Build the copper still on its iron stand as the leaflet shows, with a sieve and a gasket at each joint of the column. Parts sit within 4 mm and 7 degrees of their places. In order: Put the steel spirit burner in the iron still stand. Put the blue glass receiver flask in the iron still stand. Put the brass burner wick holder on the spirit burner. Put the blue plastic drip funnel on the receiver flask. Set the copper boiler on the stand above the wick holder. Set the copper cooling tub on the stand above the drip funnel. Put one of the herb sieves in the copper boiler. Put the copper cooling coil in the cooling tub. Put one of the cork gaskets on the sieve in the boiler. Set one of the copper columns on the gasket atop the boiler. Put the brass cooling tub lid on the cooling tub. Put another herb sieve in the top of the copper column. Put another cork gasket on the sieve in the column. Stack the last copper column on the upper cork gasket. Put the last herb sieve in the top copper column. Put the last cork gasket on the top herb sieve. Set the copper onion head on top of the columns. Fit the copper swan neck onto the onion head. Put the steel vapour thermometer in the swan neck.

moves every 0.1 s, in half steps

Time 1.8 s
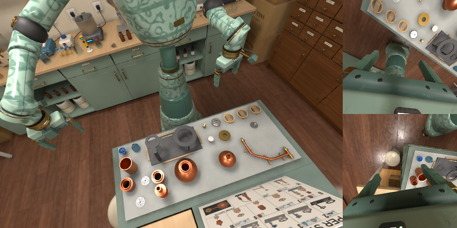C555 R377631315501600501579499561110e369554383 L545633381499600500421499439110e538587452

hold
hold
R505502498499494502500
R515506494495488504500
R526510490492478507500
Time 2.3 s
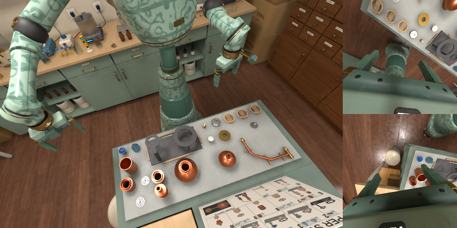C555 R379632314499600499575502566110e370555383 L544633380499600500421499439110e538587452

R539512487489470508500
R553514483485460510500e505506496
R569516479481452510500e506506494
R588516478478442511500e510510494
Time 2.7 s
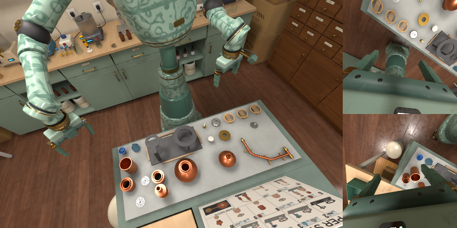C555 R391636311494599486552515584110e371556382 L545633380499600500421499439110e538587452

R611512482475432509500e512514495
R636506486469422506500e512514495
R661498494462416502500e515516494
R688484504458408497500e517514491
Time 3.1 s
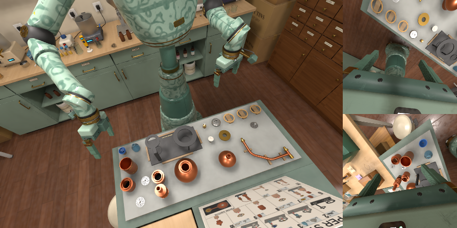C555 R421637308505592462498538592110e374559381 L544633380499600500421499439110e538587452

R712462517452402492500e519514486
R733432526442400484500e521510479
R746396531433396477500e527506467
R740358533425398470500e532496454
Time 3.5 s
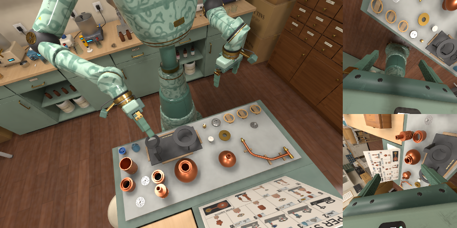C555 R469620313550568446451573547110e379562376 L545633380499600500421499439110e538587452

R713332532420404467500e534484443
R676326534422414468500e531472440
R643328543422418471500e530464441
R611340559427422475500e527458447
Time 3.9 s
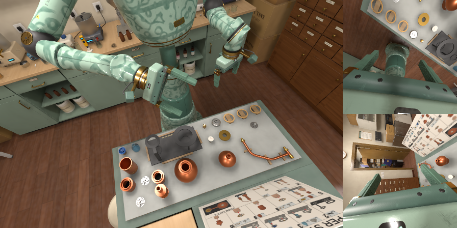C555 R504585322590525463463588471110e386557364 L545633380499600500421499439110e538587452

R585356577427424480500
R560382590428424485500
R535406597427424491500e515448460
R511432595431428496500e510450469
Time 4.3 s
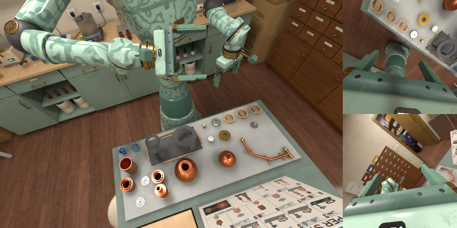C555 R515563341599508507501560420110e391547355 L545633380499600500421499439110e538587452

R491458591435432503500e507450474
R474476579440436505500e505446478 L499498502
R460492567442438509500e503450483
R451504551447444514500e501450487
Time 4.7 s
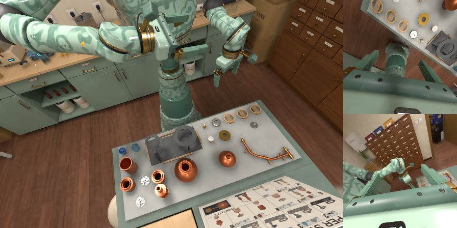C555 R509559356587523543538523410110e391537350 L545633381499600500421499439110e538587452

R444514535454450518500e499454490
R439518523458456518500e496462495
R439518512464462519500e495464497
R441516504469468519500
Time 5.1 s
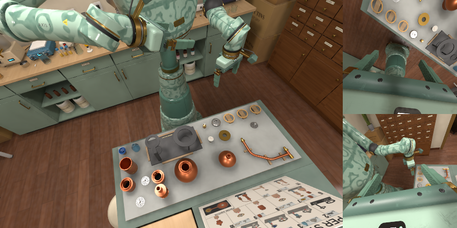C555 R497563361568547556562504422110e390528349 L545633381499600500421499439110e538587452

R445514497471474518500
R451512493477478517500
R458510493482482515500e498480499
R467506493486486513500e498478499
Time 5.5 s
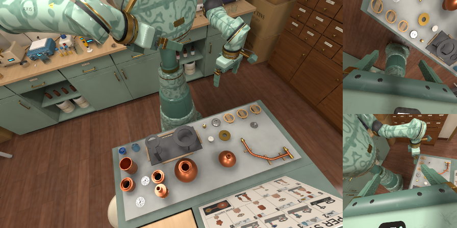C555 R487565360553563557573500431110e389524350 L545633381499600500421499439110e538587452

R474504493490490510500
R483502497494494506500
hold
R498500499
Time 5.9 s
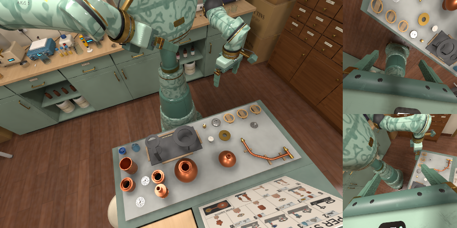C555 R484566359549567556575500434110e388522350 L545633381499600500421499439110e538587452

hold
hold
hold
hold
R499498502 L505498498499502497500
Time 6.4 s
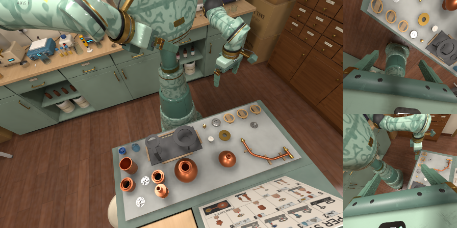C555 R485566359549567556575500434110e388522350 L545633381499600500420499439110e538587452

L515498494497506494500
L524498490492512489500
L533496486491516483500e517500507
L542492482488520480500e519500506
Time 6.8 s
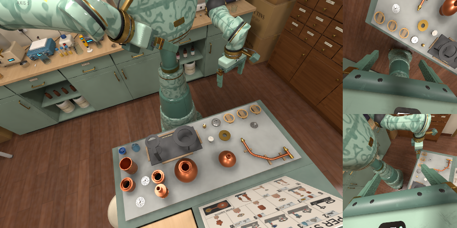C555 R484566359549567556575500434110e388522350 L550632378508600495415504447110e541587453

L552488476487526474500e527500508
L559484471484532466500e537498511
L566480468485538462500e541496513
L571474464483546456500e546494516
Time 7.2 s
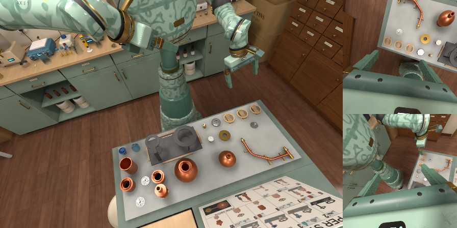C555 R484566359549567556575500434110e388522350 L563629372529594480408521467110e548586454

L574464461484552450500e549492518
L574456457486558442500e555488521
L570446452489564434500e556486522
L561434447492572424500e561482527
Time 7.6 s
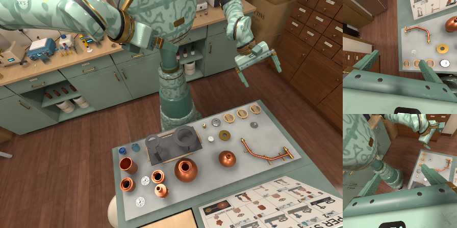C555 R484566359549567556575500434110e388522350 L578620362551573454419559503110e558584458

L548422447494578416500e564478529
L527412447495582410500e568472531
L505406446494586408500e568466531
L478400449492586407500e565462527
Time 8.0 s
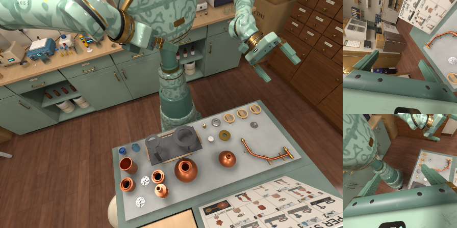C555 R484566359549567556575500434110e388522350 L582602351549537421482593532110e572578464

L451398457490586407500e563458523
L426402468485584412500e558454519
L406408480485584416500e554448514
L394422498486584422500e549448511
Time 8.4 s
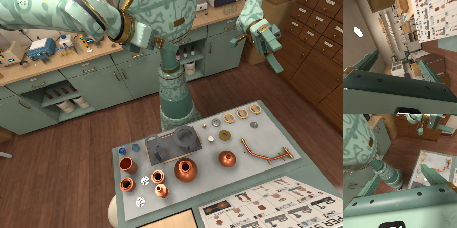C555 R484566359549567556575500434110e388522350 L567582345508509401555583512110e584569468

L390440517487584424500e547446510
L393462537491582429500e543446510
L403484556497580427500
L421506573502578426500
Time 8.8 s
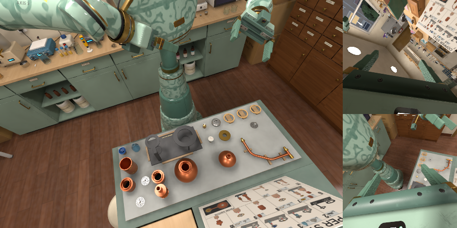C555 R484566359549567556575500434110e388522350 L546576353458514410584544467110e593557469

L444526584507574426500e532444513
L470536591512568429500e527448513
L497544592516562431500e524448514
L521544594520556431500e524442511
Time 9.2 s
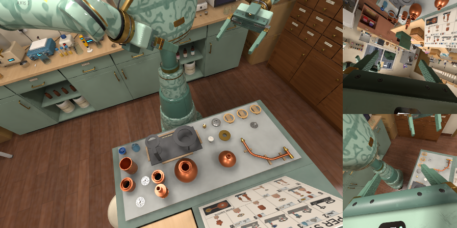C555 R484566359549567556575500434110e388522350 L541584372437548439572507431110e599545473

L544538591521550434500e521442512
L562532587523542437500e518444512
L573522582526536441500e516446513
L583512578527530444500e513448514
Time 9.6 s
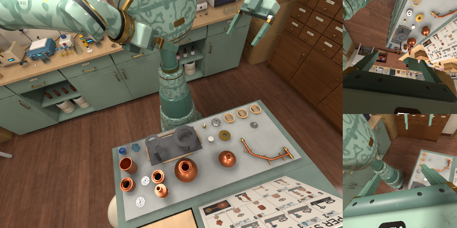C555 R484566359549567556575500434110e388522350 L555591390452581466549492413110e603534476

L584502572526524448500e510454515
L584494567524518454500e508454514
L578486562523514458500e506460510
L572482556523508463500e505464512
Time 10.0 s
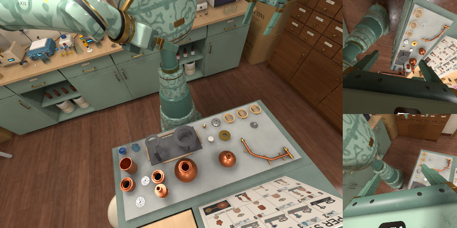C555 R484566359549567556575500434110e388523350 L572589403477596485535494407110e605525480

L564480549520506468500e503468511
L556480543517504473500e501478510
L547480535514502478500
L535484528512500482500
